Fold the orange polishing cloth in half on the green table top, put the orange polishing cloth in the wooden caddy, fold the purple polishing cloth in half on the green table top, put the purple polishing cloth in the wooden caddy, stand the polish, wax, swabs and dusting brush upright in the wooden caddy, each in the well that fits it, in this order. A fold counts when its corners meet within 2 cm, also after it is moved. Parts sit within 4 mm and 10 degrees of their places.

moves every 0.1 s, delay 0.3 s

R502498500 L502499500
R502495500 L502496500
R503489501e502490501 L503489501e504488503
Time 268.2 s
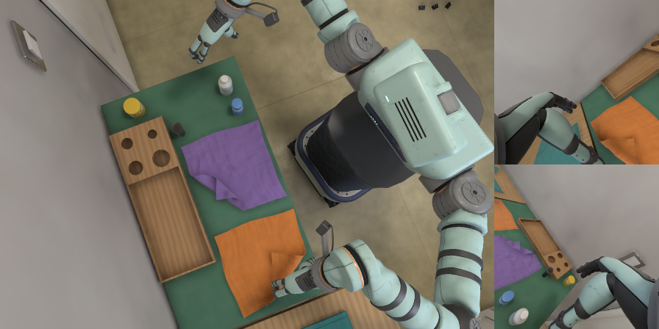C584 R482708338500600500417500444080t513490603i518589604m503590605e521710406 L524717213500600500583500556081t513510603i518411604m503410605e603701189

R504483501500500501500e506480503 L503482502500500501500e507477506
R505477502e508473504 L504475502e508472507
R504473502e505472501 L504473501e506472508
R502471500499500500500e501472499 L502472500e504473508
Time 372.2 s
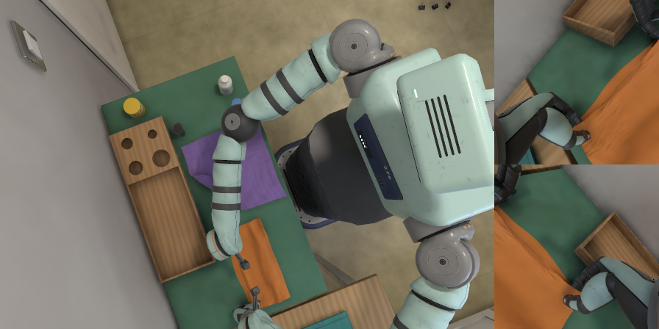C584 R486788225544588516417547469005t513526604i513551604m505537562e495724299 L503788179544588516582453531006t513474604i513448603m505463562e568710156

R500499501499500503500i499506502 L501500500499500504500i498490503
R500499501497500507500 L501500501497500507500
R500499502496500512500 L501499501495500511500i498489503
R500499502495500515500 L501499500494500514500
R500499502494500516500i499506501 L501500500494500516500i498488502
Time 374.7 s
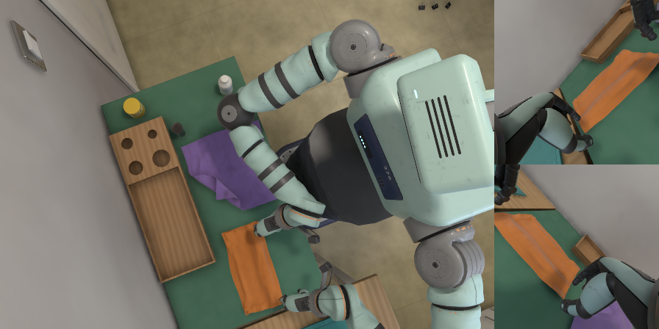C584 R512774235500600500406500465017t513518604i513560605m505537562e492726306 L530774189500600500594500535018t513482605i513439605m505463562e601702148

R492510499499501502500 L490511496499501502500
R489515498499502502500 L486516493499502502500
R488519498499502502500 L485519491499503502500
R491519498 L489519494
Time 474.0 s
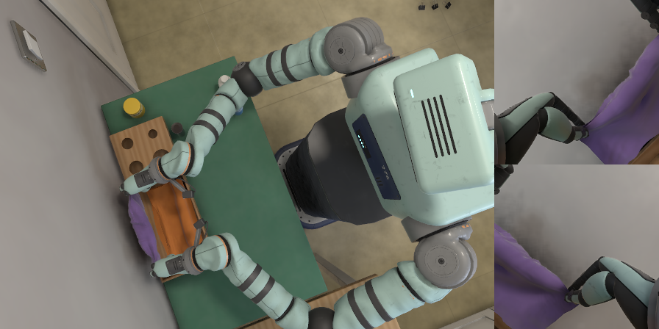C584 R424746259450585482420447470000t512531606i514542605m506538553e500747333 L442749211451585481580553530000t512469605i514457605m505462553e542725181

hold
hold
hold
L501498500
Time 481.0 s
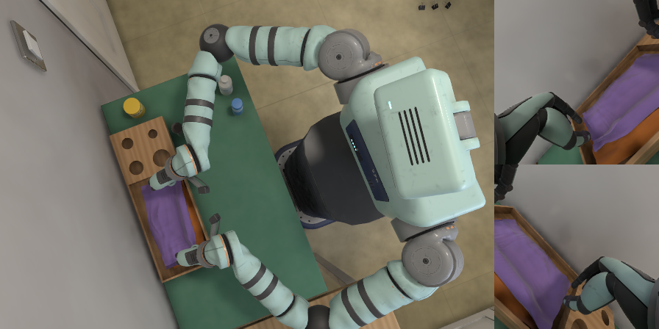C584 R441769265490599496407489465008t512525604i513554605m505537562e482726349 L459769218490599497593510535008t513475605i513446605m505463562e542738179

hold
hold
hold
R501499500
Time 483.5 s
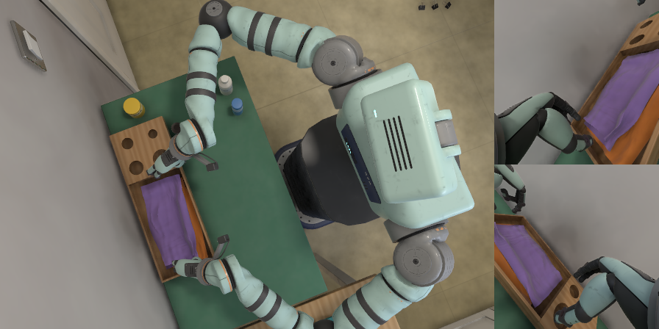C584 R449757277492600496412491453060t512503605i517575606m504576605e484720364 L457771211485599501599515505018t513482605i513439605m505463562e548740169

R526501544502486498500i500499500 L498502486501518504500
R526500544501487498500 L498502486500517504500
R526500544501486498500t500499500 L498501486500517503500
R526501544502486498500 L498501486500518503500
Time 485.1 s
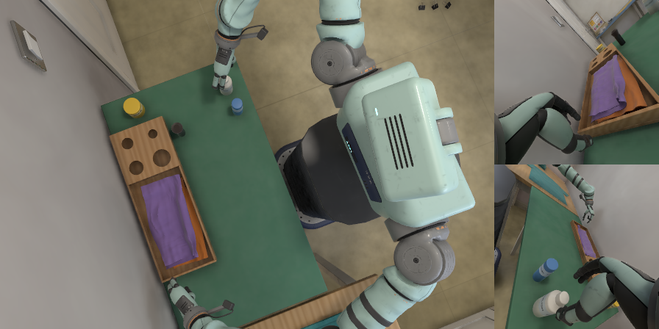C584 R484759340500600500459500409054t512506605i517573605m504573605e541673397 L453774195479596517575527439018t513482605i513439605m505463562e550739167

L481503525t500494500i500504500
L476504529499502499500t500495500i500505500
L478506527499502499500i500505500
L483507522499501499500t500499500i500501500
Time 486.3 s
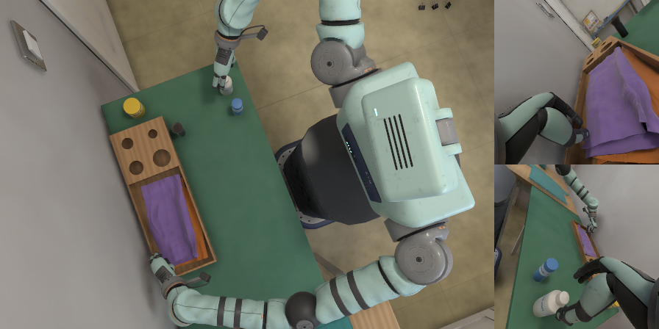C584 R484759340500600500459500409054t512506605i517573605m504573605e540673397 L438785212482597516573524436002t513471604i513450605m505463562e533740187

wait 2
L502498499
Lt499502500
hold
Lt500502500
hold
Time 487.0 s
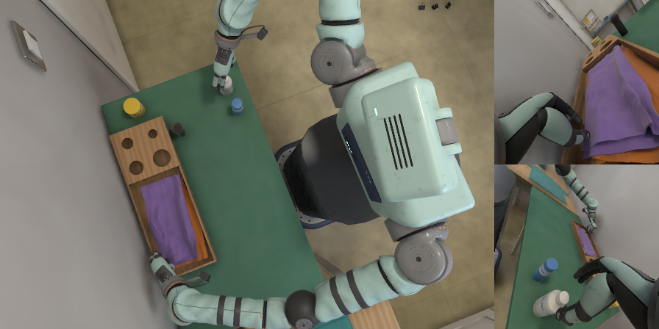C584 R484759340500600500459500409054t512506605i517573605m504573605e540673397 L438785212482597516573524436006t513473605i513447605m505463563e533740187

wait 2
L502499497
L503499495
L504499495
L503499495
L503499494
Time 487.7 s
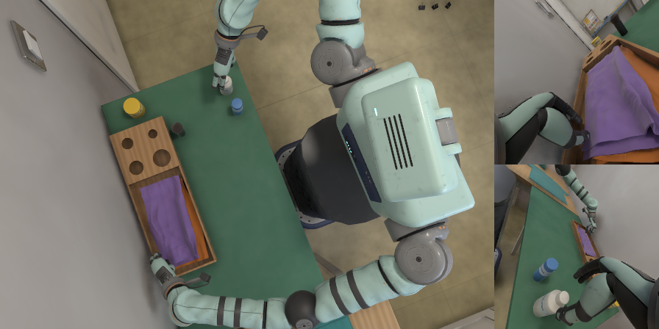C584 R484759340500600500459500409054t512506605i517573605m504573605e540673397 L438785211482597516573524436006t513474604i513447605m505463563e533740187

L503499495
L503500497
hold
L502500499
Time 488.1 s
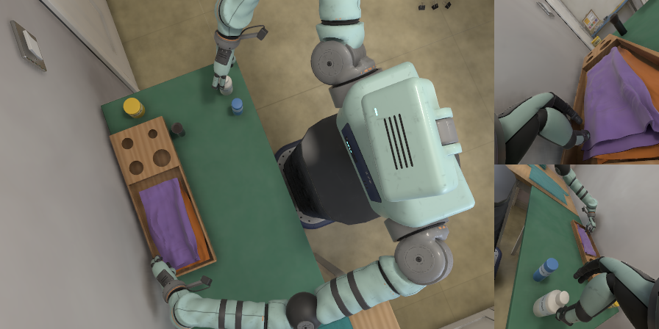C584 R484759340500600500459500409054t512506605i517573605m504573605e540673397 L439785209482597516573524436006t513474604i513447605m505463563e534740186

L501499499
L502490499t499503501
L504480498e502491490
L509476494t499501500e508491482
L516477487501500501500t500499500
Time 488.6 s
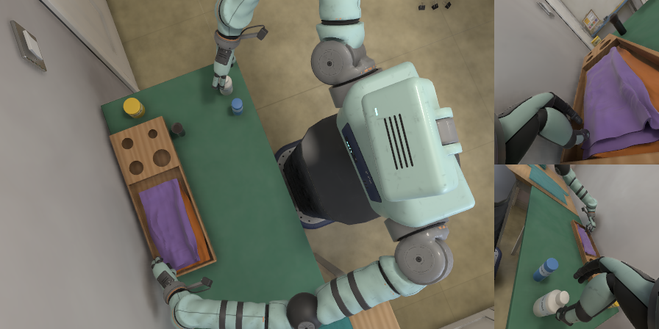C584 R484759340500600500459500409054t512506605i517573605m504573605e540673397 L439786208482597516573524436005t513473604i513447605m505463563e534740186

L525483479501499501500
L530488473502498502500
L526492477
L518495484501499501500
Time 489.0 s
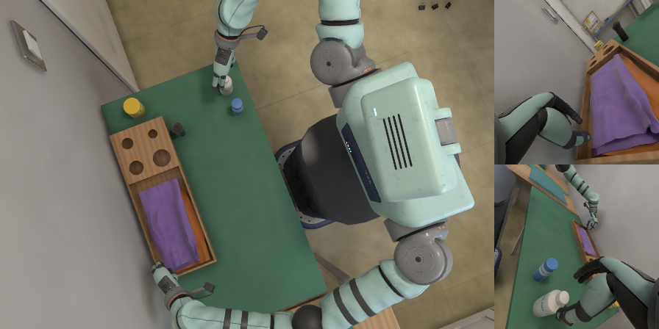C584 R484759340501600500459500409054t512506605i517573605m504573605e541673397 L442777205481597516573525436008t512475605i513447605m505463563e539738178

L509497492
L503498498
hold
L501499500
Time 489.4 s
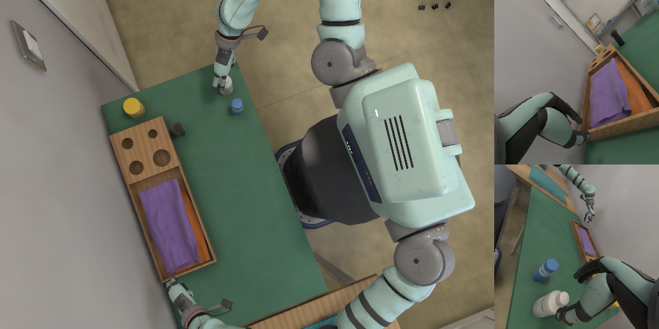C584 R484758339500600500459500409054t512506605i517573605m504573605e541673397 L452774196479596517574527439007t512474605i513447605m505463563e550739167

R501500500
R499509502
R497519504500499501500
R497526503 L501499500
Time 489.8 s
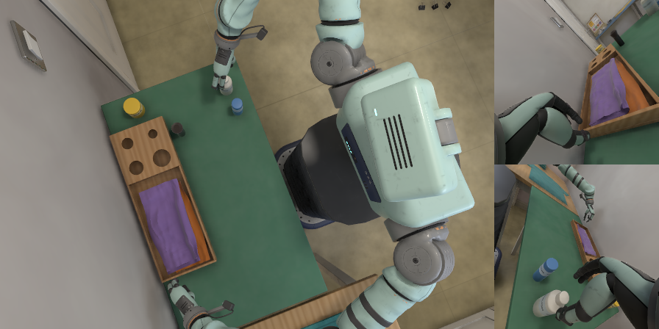C584 R484759340501600500459500409054t512506605i517573605m504573605e540673397 L453774195479596517574527439007t512474605i513447605m505463563e551739166

R499529501
R501526500
R502519500
R502510500
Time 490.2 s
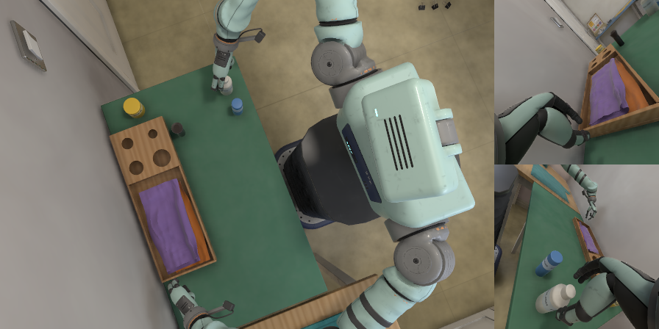C584 R483767341500600500459500409054t512506605i517573605m504573605e535677398 L453774195479596517574527439007t512474605i513447605m505463563e551739167

R502502500500500500500
hold
Rt500502500i500497500m500497500
Rt500505500i500495500m500495500
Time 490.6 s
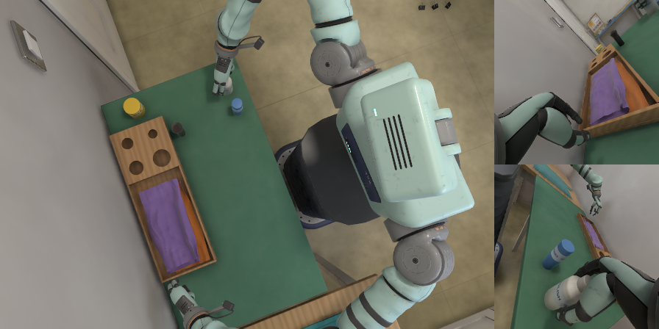C584 R483776341500600500459500409054t512506605i517573605m504573605e529682398 L453774195479596517574527439007t512474605i513447605m505463563e551739166

Ri500495500
Rt500504500i500495500m500495500
Rt500504500i500495500m500495500
Rt500504500i500495500m500495500
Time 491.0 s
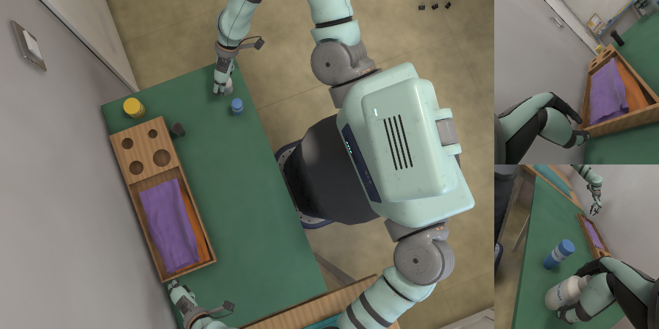C584 R483776341500600500459500409048t513509605i517569605m504570605e529682398 L453774195479596517574527439007t512474605i513447605m505463563e551739166

Rt500504500i500495500m500495500
Rt500504500i500495500m499495500
Rt500499500i501500500m499495500
Ri500501500m500498500
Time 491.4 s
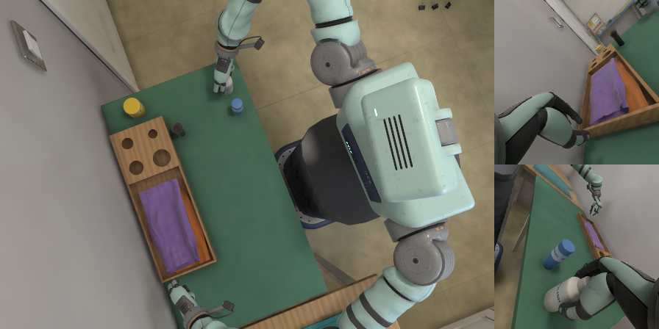C584 R483776341500600500459500409038t513513605i517564605m504564605e529682398 L453774195479596517574527439007t512474605i513447605m505463563e551739166

Rt501507499i500496499
Rt501514498i500492499m500498499
Rt500511498i500494499m500499499
Rt500511498i500493499m500497499
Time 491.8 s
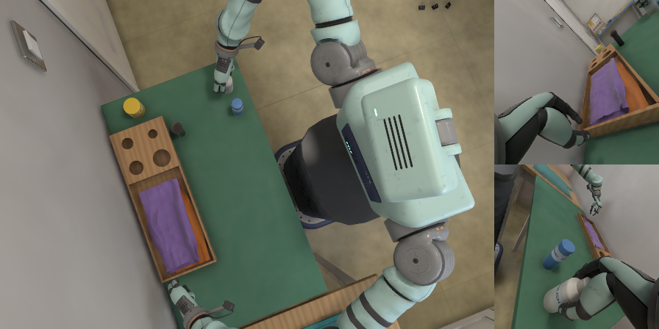C584 R483776341500600500459500409037t513512605i518563605m503561605e529682398 L453774195479596517574527439007t512474605i513447605m505463563e551739166

Rt500511498
Ri499492499m500496499
Rt501511498
R501496500
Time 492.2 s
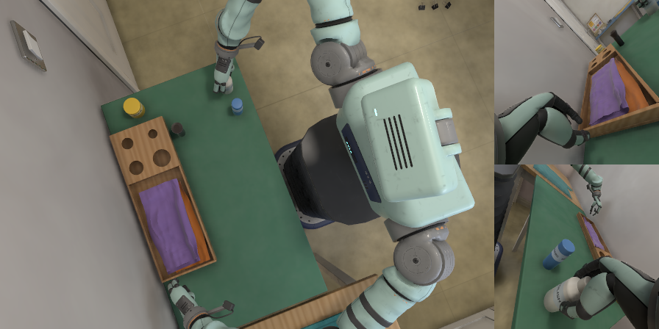C584 R483776341500600500459500409034t512515604i518562605m503562605e529682398 L453774195479596517574527439007t512474605i513447605m505463563e551739166

R501486500t501512498i500492498
R501474500i500491498
R501461500
R500452499t501514498i500490498m501495499
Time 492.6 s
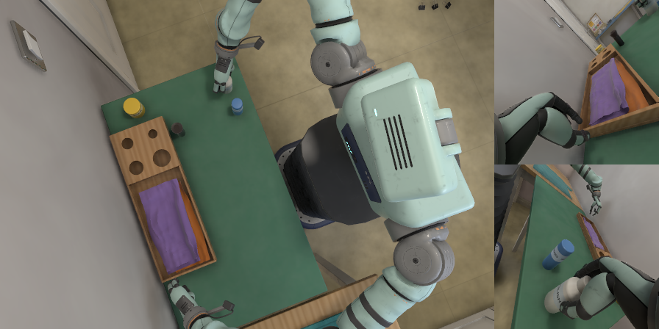C584 R483775341500600500459500409033t512515604i517562606m503561605e530682398 L453774195479596517574527439007t512474605i513447605m505463563e551739166

R495453493500499500500t501516497
R486461485500498500500t501517496i499488497m500494498
R475478475499497500500
R466492467499496500500
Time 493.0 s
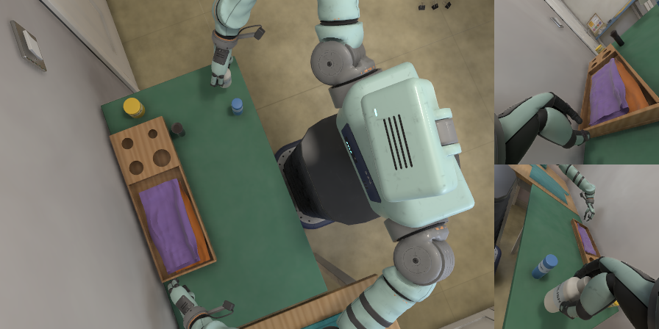C584 R482758340500600500459500409033t512515604i518561605m504561605e539675398 L453774195479596517574527439007t512474605i513447605m505463563e551739166

R463498464500496500500
R463499463500496501500
R464499463499496501500
R464498463499496501500e450539479
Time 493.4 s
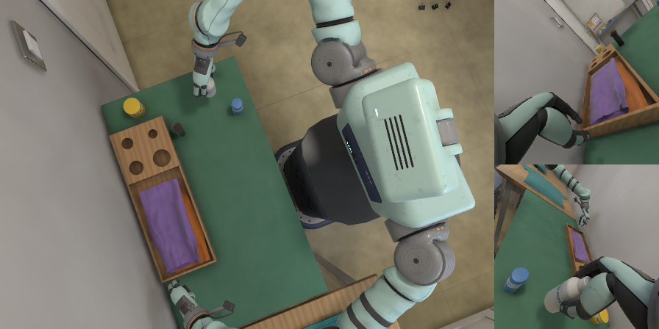C584 R470750328501600500464500407032t512516604i517561605m503561605e530679397 L453774195479596517574527439007t512474605i513447605m505463563e550739167

R464498462500496501500e453531472
R464499462500496501500
R464499462500496501500
R464499462500496502500
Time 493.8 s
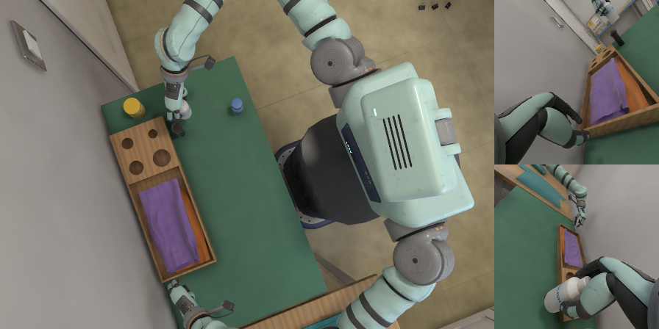C584 R453750313501600500470500405032t512516604i517561605m503561605e508697392 L453774195479596517574527439007t512474605i513447605m505463563e551739166

R464499462500496502500
R464499462500496501500
R464499463500495501500
R466500465500496502500
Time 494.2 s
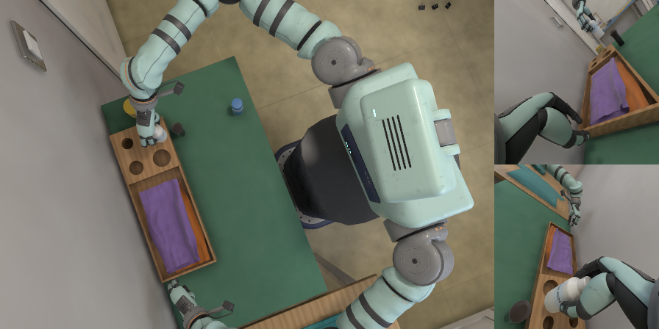C584 R436750296501600500476500403032t512516604i517561605m503561605e490707376 L453774195479596517574527439007t512474605i513447605m505463563e551739166

R474508472500497502500
R484517482500498502500
R493524492
R499527498
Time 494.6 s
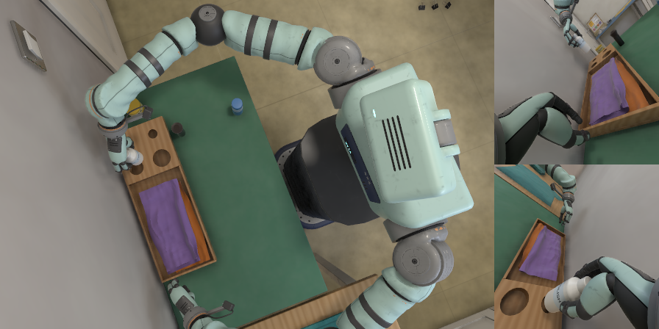C584 R421750281501600500482500402032t512516604i517561605m503561605e479712354 L453774195479596517574527439007t512474605i513447605m505463563e551739166

R501525501
R501520501
R501511500
hold
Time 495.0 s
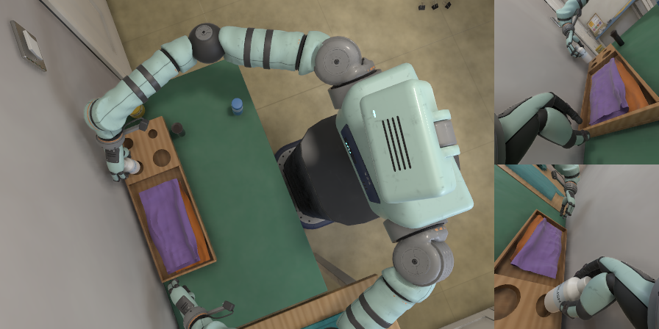C584 R417761277500600500484500401032t512516604i517561605m503561605e477717345 L453774195479596517574527439007t512474605i513447605m505463563e551739166

hold
hold
hold
hold
hold
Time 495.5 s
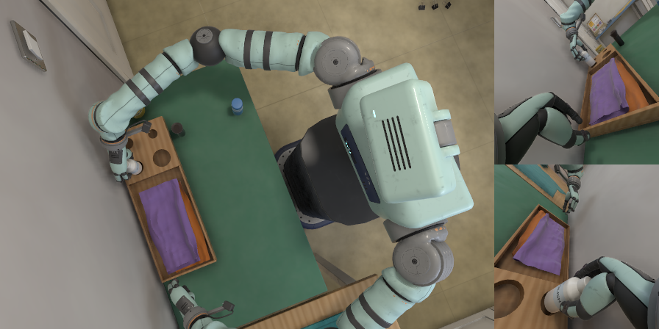C584 R417766277500600500484500401032t512516604i517561605m503561605e477721345 L453774195479596517574527439007t512474605i513447605m505463563e551739166

R503497501
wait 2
R501498500
hold
R501499501
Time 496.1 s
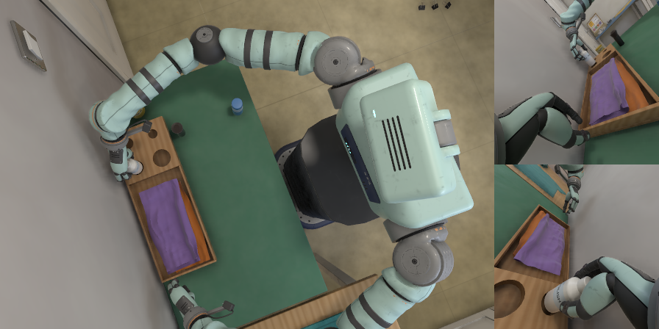C584 R418766278500600500484500401032t512516604i517561605m503561605e477721345 L453774195479596517574527439007t512474605i513447605m505463563e551739166

R501500502
R500501502
R501503501
R502504500
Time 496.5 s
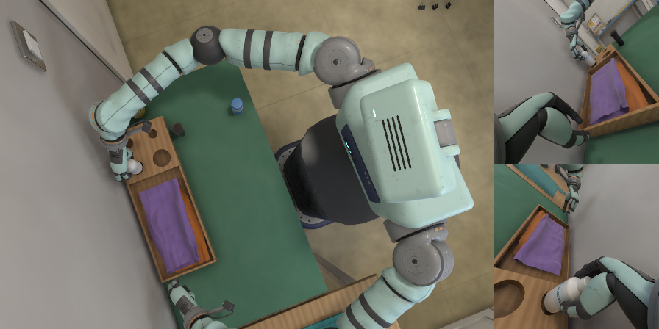C584 R417766278500600500484500401032t512516604i517561605m503561605e477721345 L453774195479596517574527439007t512474605i513447605m505463563e551739166

R502503500
R501503500
R502504500
R502504500
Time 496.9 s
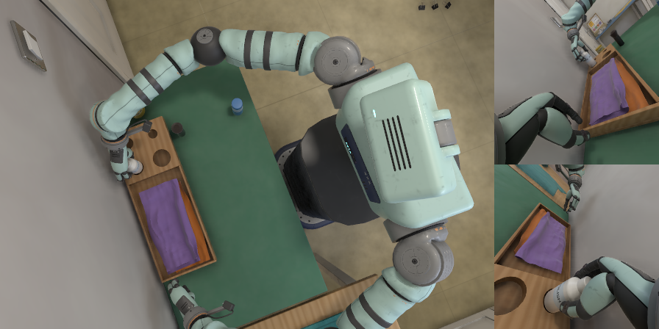C584 R417768278500600500484500401032t512516604i517561605m503561605e477722345 L453774195479596517574527439007t512474605i513447605m505463563e551739166

R501503500
R501503500e499500494
R502504501
R502503501500500500500
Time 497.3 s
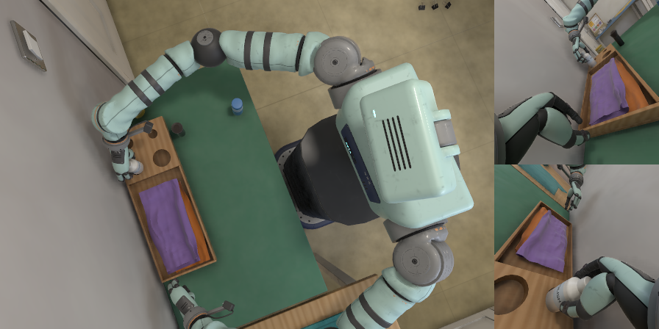C584 R417771278500600500484500401032t512516604i517561605m503561605e478723345 L453774195479596517574527439007t512474605i513447605m505463563e551739166

R502503500t500513498i500491498m501496499
R501501500t500504500i500497500m500499500
Rt500499500i500501500m500501500
R502498500t500499500m500501500
